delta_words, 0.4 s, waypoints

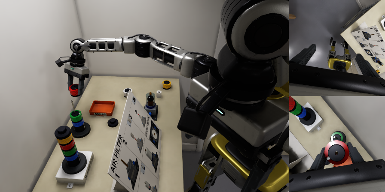R -341 610 818, -20 93 -31, -84 0 55, 55. L 104 284 204, 0 100 0, -51 0 86, 110. Base. Camera 1655, -2 62 78, 100 3 0

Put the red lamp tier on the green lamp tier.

R left 18 down 7 near 33 tipaway 0 close 10 B500500500
